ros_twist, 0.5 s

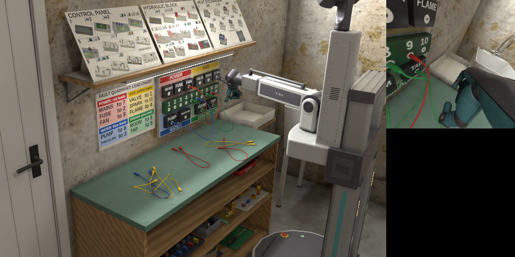R 669 -257 214, 28 3 -96, -1 -100 -3, 18, tips 17 22 105, 17 74 105, 6 36 87, -9 32 78, -18 32 70. Base. Camera -459 2017 1027, 48 -79 -37, -85 -53 2

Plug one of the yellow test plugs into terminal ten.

twist: {linear: {x: -0.127, y: 0.049, z: -0.060}, angular: {x: -0.17, y: 0.62, z: 0.28}}
gripper: {position: 0.020}
thumb: {thumb_x: 0.000, thumb_y: 0.000, thumb_z: 0.000}
index: {index_x: 0.000, index_y: 0.000, index_z: 0.000}
middle: {middle_x: 0.000, middle_y: 0.000, middle_z: 0.000}
ring: {ring_x: 0.000, ring_y: 0.000, ring_z: 0.000}
little: {little_x: 0.000, little_y: 0.000, little_z: 0.000}
cmd_vel: {linear: {x: 0.000, y: 0.000}, angular: {z: 0.000}}
